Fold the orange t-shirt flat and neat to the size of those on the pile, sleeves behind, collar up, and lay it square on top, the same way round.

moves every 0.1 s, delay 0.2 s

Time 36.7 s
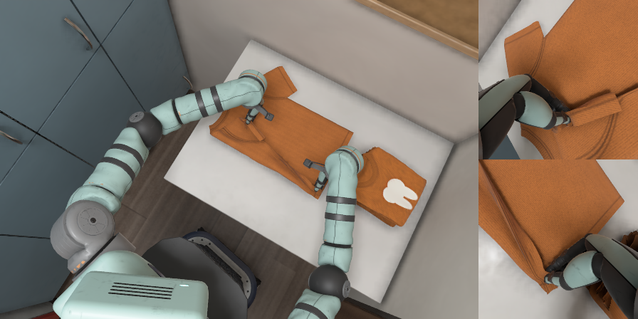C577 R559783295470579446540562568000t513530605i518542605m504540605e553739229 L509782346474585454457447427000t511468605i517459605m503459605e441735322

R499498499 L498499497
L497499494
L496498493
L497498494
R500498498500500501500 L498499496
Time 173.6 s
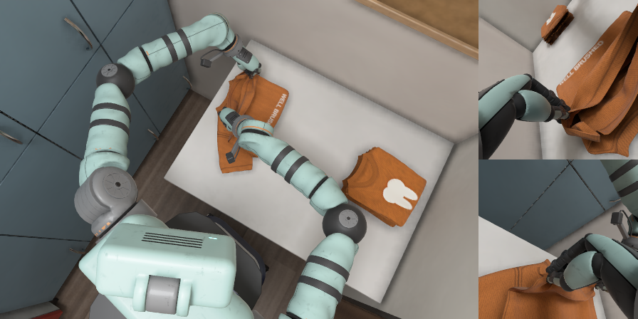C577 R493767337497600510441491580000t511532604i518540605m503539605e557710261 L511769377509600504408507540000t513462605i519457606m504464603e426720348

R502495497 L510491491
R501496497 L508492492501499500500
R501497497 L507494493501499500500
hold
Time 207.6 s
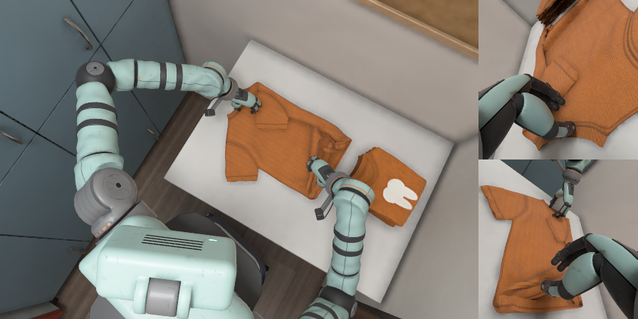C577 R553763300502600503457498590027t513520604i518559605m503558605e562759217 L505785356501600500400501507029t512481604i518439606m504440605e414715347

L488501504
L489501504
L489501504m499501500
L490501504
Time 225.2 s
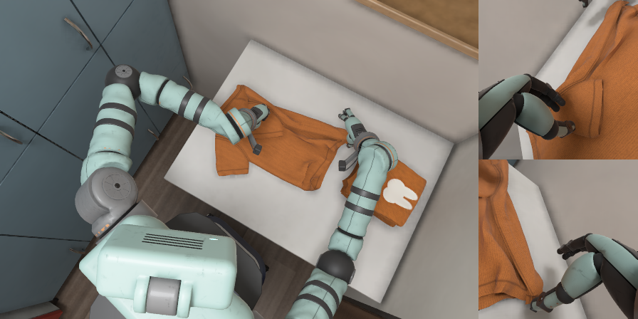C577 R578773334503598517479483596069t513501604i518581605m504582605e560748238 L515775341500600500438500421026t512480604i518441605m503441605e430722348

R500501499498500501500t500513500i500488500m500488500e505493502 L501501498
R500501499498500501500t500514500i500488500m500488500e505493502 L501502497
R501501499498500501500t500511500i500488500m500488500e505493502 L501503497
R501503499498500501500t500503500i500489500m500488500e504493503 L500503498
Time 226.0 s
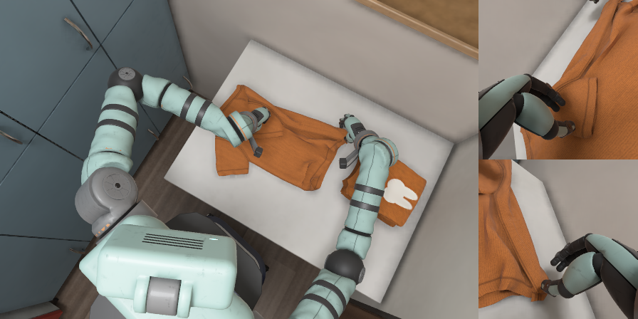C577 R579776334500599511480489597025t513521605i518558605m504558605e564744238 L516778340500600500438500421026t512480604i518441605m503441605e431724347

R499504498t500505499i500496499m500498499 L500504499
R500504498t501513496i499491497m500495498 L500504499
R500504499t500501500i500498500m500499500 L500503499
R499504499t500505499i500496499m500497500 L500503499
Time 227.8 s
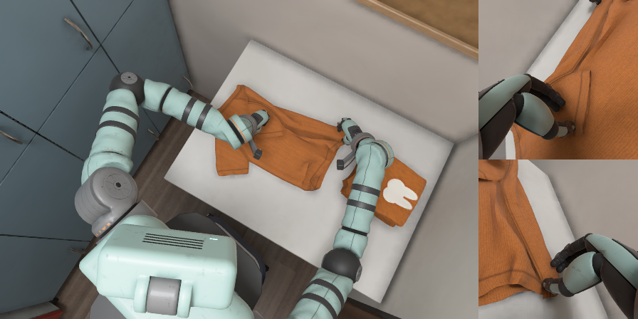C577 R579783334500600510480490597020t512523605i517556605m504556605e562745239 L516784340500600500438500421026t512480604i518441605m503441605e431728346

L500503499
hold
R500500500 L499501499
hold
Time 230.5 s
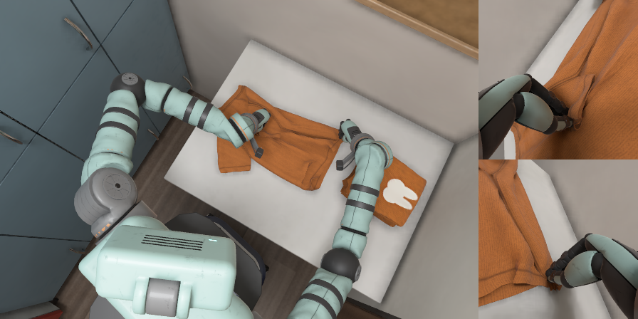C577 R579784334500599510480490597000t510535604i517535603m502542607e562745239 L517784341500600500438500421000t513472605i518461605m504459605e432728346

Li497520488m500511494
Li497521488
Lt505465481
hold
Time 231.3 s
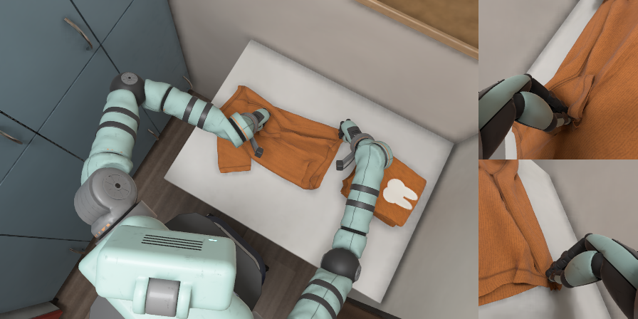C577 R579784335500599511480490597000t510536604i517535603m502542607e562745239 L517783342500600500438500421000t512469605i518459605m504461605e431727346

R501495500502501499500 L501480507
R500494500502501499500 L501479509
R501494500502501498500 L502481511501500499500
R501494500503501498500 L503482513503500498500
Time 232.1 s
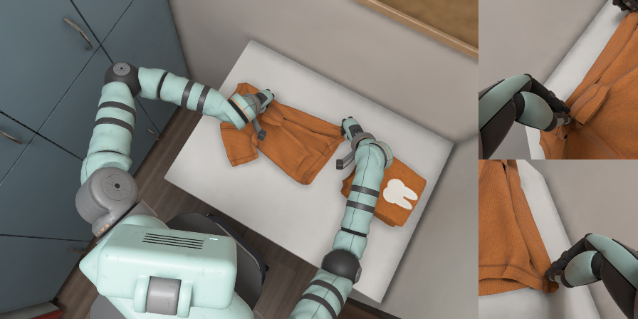C577 R580781336504599516481485597000t510536604i517535603m502542607e562746238 L519769353503600505438506421000t512469605i518459605m504461605e430719349

R500494500502500499500 L503489515504500498500
R501495500502501499500 L503491514503500498500
R501496500502501499500 L503492512503500498500
R500497499 L502494510
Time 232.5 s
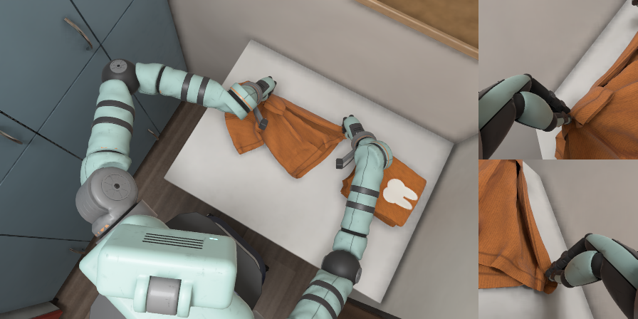C577 R581779337507598519482483597000t510536604i517535603m502542607e562746238 L521764360506599510439511422000t512469605i518459605m504462604e429717349

L501496506
R499498499 L500498501501500500500
hold
hold
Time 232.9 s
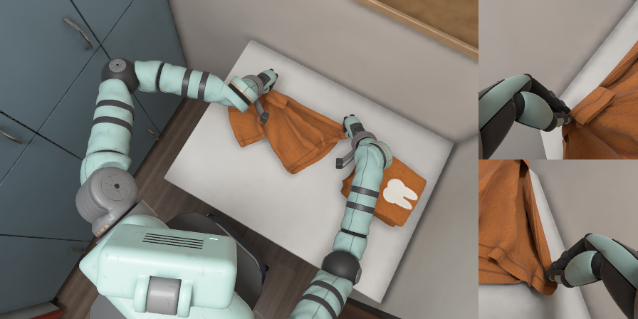C577 R581779338507598519482482597000t510536604i517535603m502542607e562746237 L521763364507599512439514422000t512469605i518459605m504462604e429716349

L500498499
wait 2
R500499498 L500504499
R500501498 L500510501499500500500
R500503499499500500500 L501515502
R500503499 L501519502499500501500e505507498
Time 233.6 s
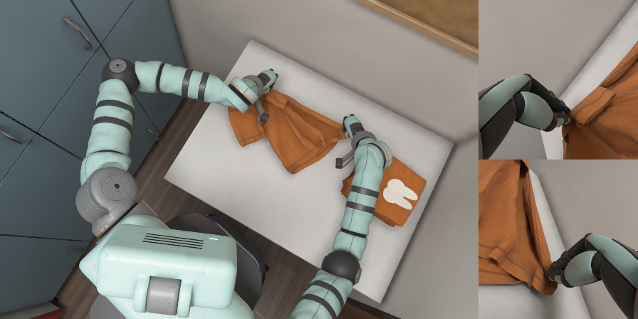C577 R581779337507598519482482597000t510536604i517535603m502542607e562746237 L522765364507599512439514422000t512469605i518459605m504462604e430718349

R500503499499500501500 L501520503499500501500
R499503499499500501500e503495503 L501519503
R499503498e505495502 L501516502499500500500
R500501498499500500500e504496502 L500512501
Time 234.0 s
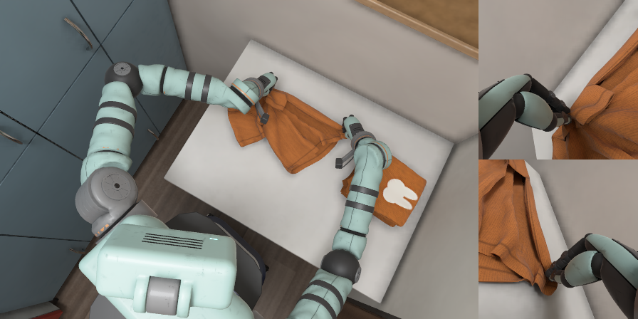C577 R581781338506598518482484597000t510536604i517535603m502542607e562745238 L522774366506599510439511422000t512469605i518459605m504462604e431721348

R500499499 L500505500
L500500499
hold
hold
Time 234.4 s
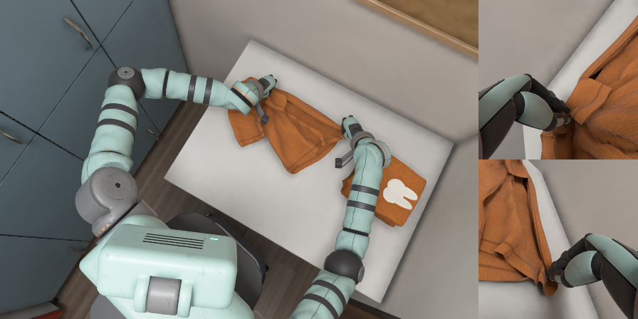C577 R581782338506598516482485597000t510536604i517535603m502542607e563744238 L522779367506599509439511421000t512469605i518459605m504462604e431723347

Rt507532482i497484490
R500498498t505521490i499493496m502492495 L500498499t503476488i498512493m500502497
Rt503498499i500511502m501508498 Lt501497498i500494500m499488501
Rt502482500i501520502m501514499 Lt500512500i500481500m499479501
Rt502479501i501519502m500517499 Lt500517500
Rt502481501i500517501m500514500 Lt500517501i499483500m500485500
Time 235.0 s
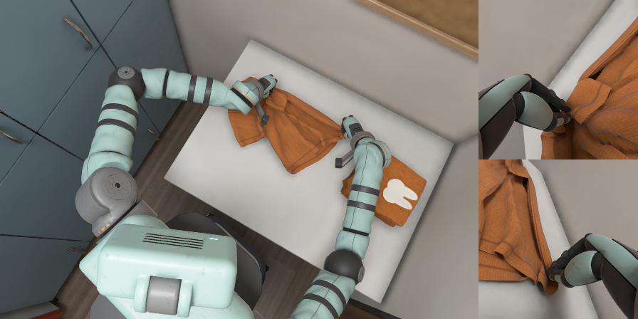C577 R581782338506598516482485597000t511536603i517542605m503547606e563744238 L522778367506599509439511421000t513467604i519456605m504456604e431723347

Rt500491500m500507499 Lt500508500i499492500m500494500
R499497499t500497500 L500497499i499497500
R499492499500501500500 L499493499500500501500
R499486498499502500500 L499488499
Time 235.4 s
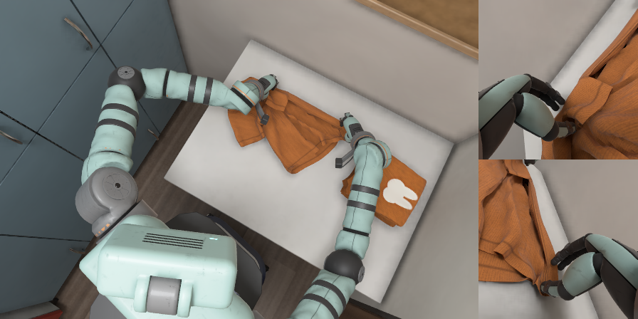C577 R581782338506598516482485597032t513517604i518561606m503562605e563744238 L522778367506599509439511421033t513483604i518438605m504438605e432723347

R499482498498502500500 L499485498499500500500
R497480498498503500500t500501500 L499483498
R496480497498504500500 L499482497499500501500
R495482497498504500500 L498483496498500501500
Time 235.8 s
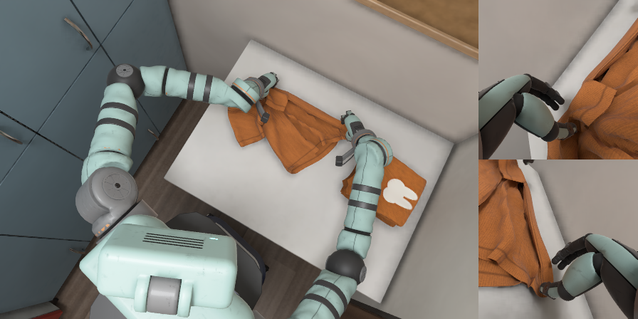C577 R580776337506599514485487598033t513516605i517562606m503562605e565743238 L522774367505600508439510421033t513484604i517438605m504438605e431720348

R492485495498505501500 L497485496498500501500
R489488493498507502500 L496488495
R484490491498508502500 L494490492499501501500
R478491489498508502500 L491491488498501501500
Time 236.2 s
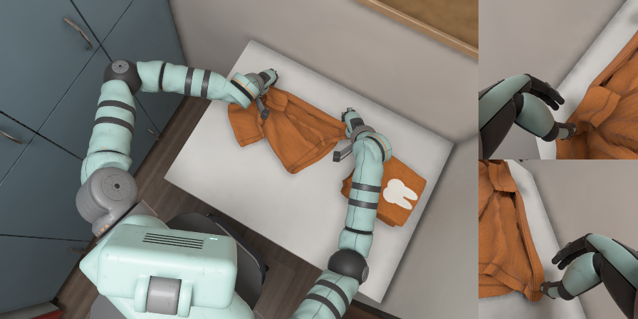C577 R577770336507599511493490599032t513517605i517562606m503562605e565743238 L521767365504600506439507421033t513484604i517438605m504438605e430716349

R474492486498508503500 L488492483498501501500
R471492484497509503500 L486493480498501502500
R471494484497509502500 L485494478498501502500
R473496484498509502500e495507496 L484496478498501501500
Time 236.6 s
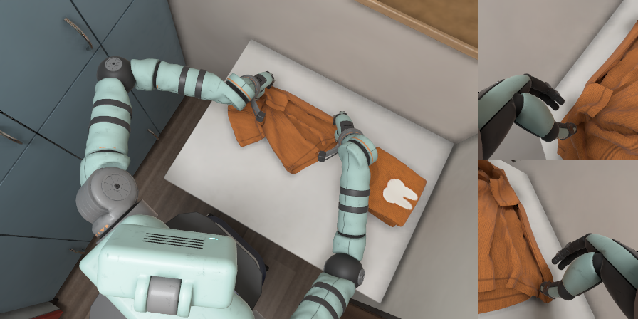C577 R567767331504600507506493600032t513517605i517562606m503562605e562748235 L516764360502600504438504422033t513484604i517438605m504438605e426714349

R475497484498508502500e500504495 L485497479497501501500
R477500484498508502500e497505496 L487498481498501502500
R479501485498508502500e493508496 L489500483498501501500
R481502486499507501500e496506496 L489502484498500501500
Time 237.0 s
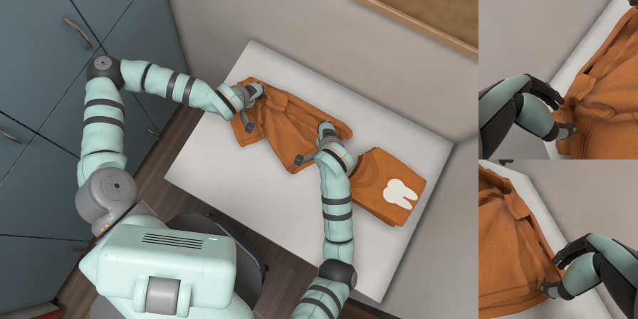C577 R555765324502600503520496598032t513517605i517562606m503562605e560752233 L510763351500600501436501423033t513484604i517438605m504438605e421712349

R482503486499506501500e500503496 L489504485
R483504487499506501500e498504496 L490505486499500501500
R485504488499505501500 L492505488
R487504489499504501500 L493505489499500501500
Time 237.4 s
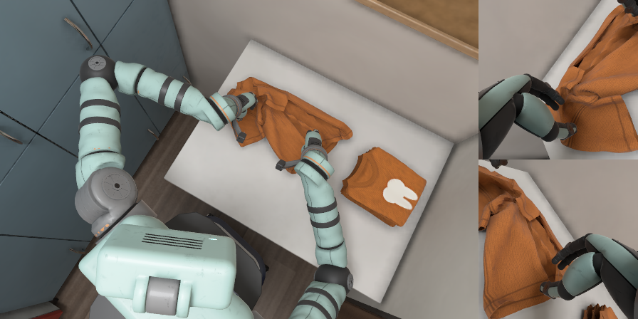C577 R547767319501600502530498595032t513517605i517562606m503562605e559754230 L505765344499600499436498423033t513484604i517438605m504438605e418712349

R489503490499504500500e495505498 L493504491
R491503492499503500500e500502498 L495503492
R496501495e501500499 L498501495
Re501499500
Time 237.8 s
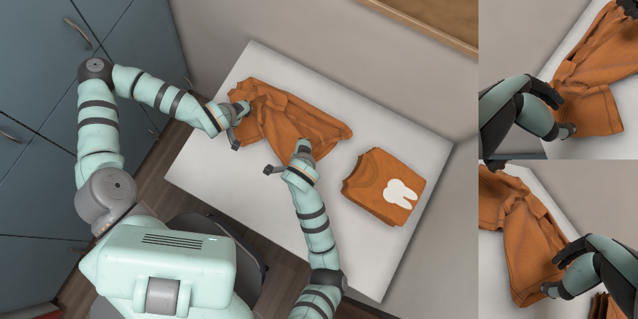C577 R541769314500600500537500593032t513517605i517562606m503562605e556757229 L501768340498600497436497423033t513484604i517438605m504438605e416713348

hold
hold
R499499499500503500500t500504500i500496500m500496501e501498502 L500500498500497500500t500499500
R499500500500506500500t500508499i500493499m500498500e502497503 L500501497500495500500t501491498i500505499m500503499
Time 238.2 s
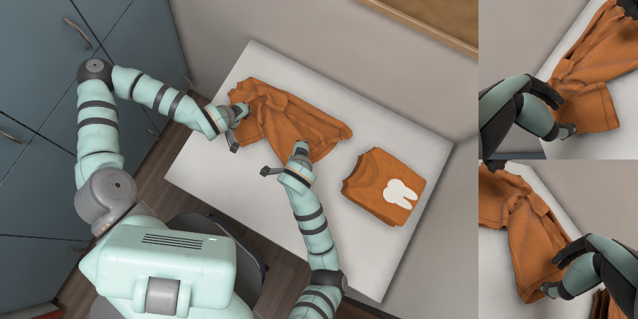C577 R541770314500600500537500593032t513517605i517562606m503562605e557757229 L501768340498600497436497423033t513484604i517438605m504438605e416714348

R500502501500508500500t500502500i500497499m500499500e503496504 L501502496501493500500t500497500i500502500m500502500e509503501
R500503501500510500500t500504499i500496499m500498499 L502503496501491500500t500494499i500503499
R499504501500511500500t500499500i500501500m500498500e499497505 L502505496501489500500t501485497i500509498m500505499
R499505500500512500500e502494506 L501506495501488499500t500500501i501500500m500501500
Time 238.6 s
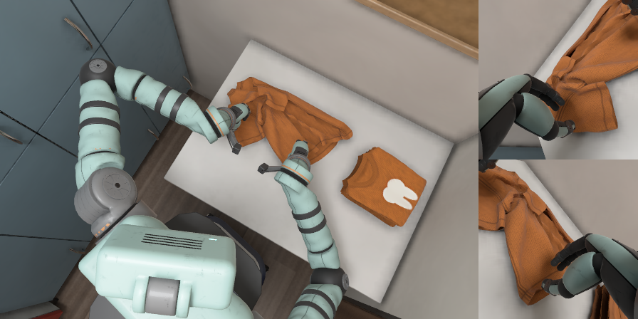C577 R540771314500600500546500589024t513522604i517557605m503560605e556756231 L501769339499600498443497418026t513479604i517441605m504440605e420715348

R500506500501514500500e502494506 L501508496502488499500t500492498i500505499m500504499
R499508500501514500500e499496507 L501509496502487500500t499509502i500496502m500498501
R500508500500512500500e495500506 L501510496501487500500
R500509499500510500500e492503504 L501510498501488500500
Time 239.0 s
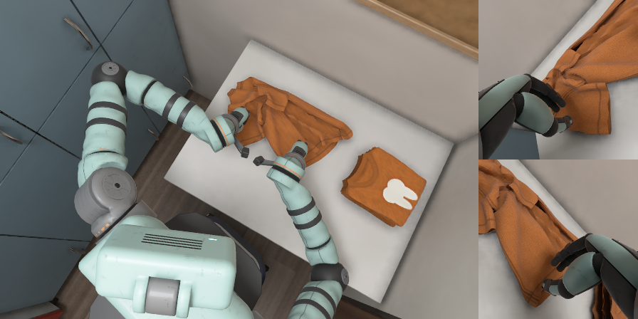C577 R540774315500600500563500578023t513522604i517557605m503558605e556754233 L502773338500600499459499409015t513472603i518445604m504443605e426720348

R498509500499507499500 L502511498502492501500
R497510500 L501512498
R497510500 L501513498
R498509500 L501512499
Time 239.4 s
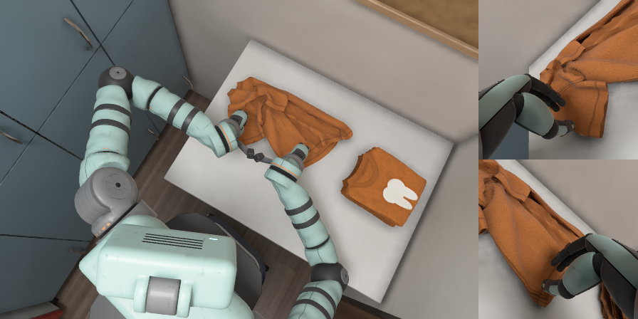C577 R541779315497600503570500572023t513522604i517557605m503558605e557755231 L502778337504600497470499405026t512479605i517442606m504441605e425724347

R498508501 L501511499
R497506501 L501509499
R497502500 L501505499
L501502500504496505500
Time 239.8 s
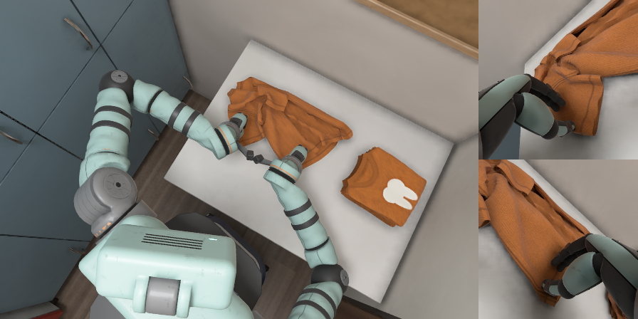C577 R540784315497600503569500572023t513522604i517557605m503558605e557756230 L502783337504600497470498405026t512480605i517442606m504441605e425726346

hold
hold
R498500500 L501502499
R498503500 L501504499
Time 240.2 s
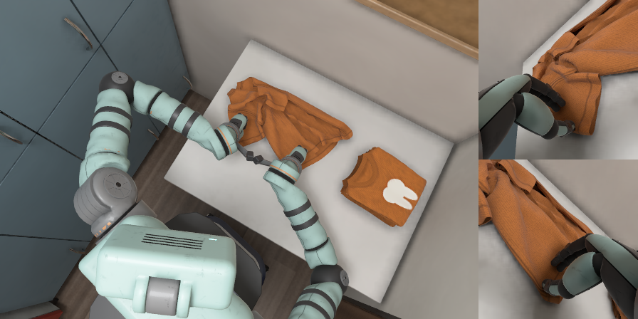C577 R540784315497600503570500572023t513522604i517557605m503558605e557756230 L502784337505600497470498405026t512480605i517442606m504441605e425727346

R498504501
R497504500
R498504500
R498503501t500499501m500501501 L501502501
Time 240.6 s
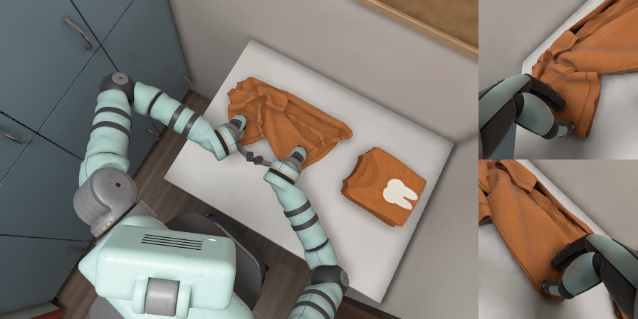C577 R540785315497600503569500572023t513521604i517557605m503557604e557756230 L502784337505600497470499405026t512480605i517442606m504441605e425727346

R498502500t500502500i500499500 L501503501
R498502500t501506499i500497499m500499500
Rt501510498i500494499m500498500 L501502500
Rt501507499i500496500
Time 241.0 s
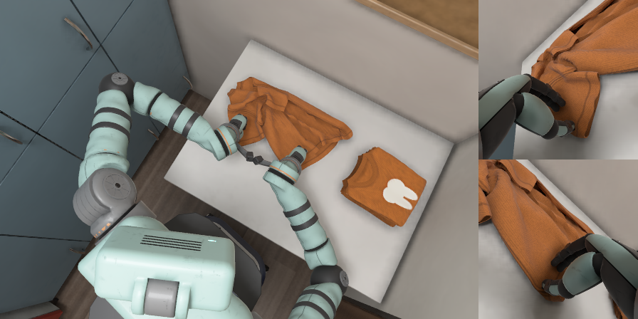C577 R540785315497600503570500572022t513522604i517556605m504557605e557756230 L502785337505600497470498405026t513480605i517442606m504441605e425727346

Rt500503499i500498500
R497501500t500499500 L501502500
Rt499498501
Rt499497501i500501500 Li501499499
Rt499497501i500501501
Rt500504499i500497499m500498500 Lt500494500i500505500m500505500
Rt501515495i500490497m500495499 Li500503500
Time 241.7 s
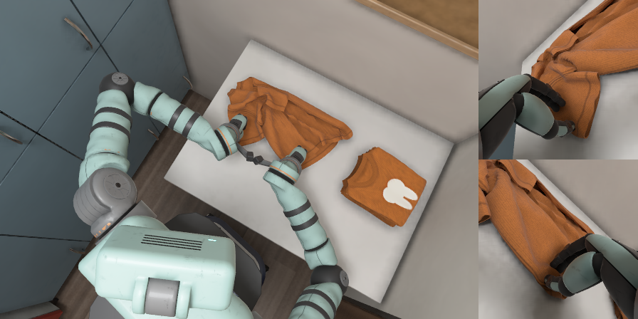C577 R541785315497600503570500572013t513528603i517553604m504555604e557756230 L502785337505600497470498405026t512480605i518442605m504442605e425727346

R498502500t503525488i499483493m500491497 L501503501i500504500m500505500
R498501501t503524488i499484493m500492497 Lt500495500i500505500m500505500
Ri500486494m500493498 L501502501t500495500
R498501501i501485494 Lt500495500i500504500m500504500
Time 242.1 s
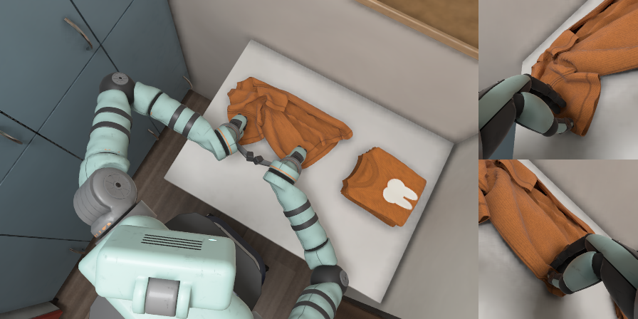C577 R541786315497600503570500572001t513536601i517548603m503550602e557756230 L502785337505600497470499405016t513475605i518446605m504447605e425727346

Rt503521489i501484493m501493498 L502503501t500495500i500505500m500504500
R498502501i498484493m501492498 L502503501t500495500i500505500m500504500
Rt502522488i497484493 Lt500494499i500505500m500504500
Rt502523488i496484493m500492497 Lt500494499i500505500m500504500
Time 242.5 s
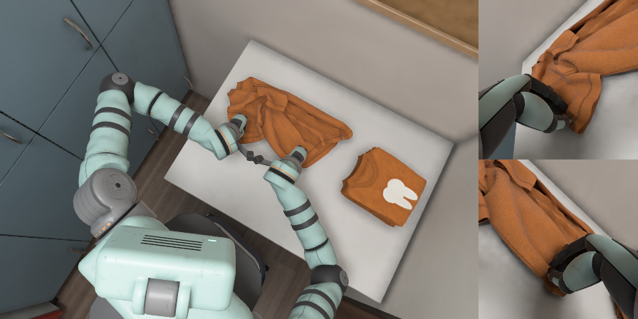C577 R541785315497600503570500572000t515536601i520547603m504549603e557755231 L502785337505600497470499405006t513470605i518451605m504452605e425727346

Ri497483493m500492497 L501502501t500494500i500505500m500504500
R497503500497503497500t502524487 Li500505499m500504500
Ri496483492m500492497 L501503500t500494499i500506498m500505500
Rt503525487i500482491m500492497 Lt500493499m500505500
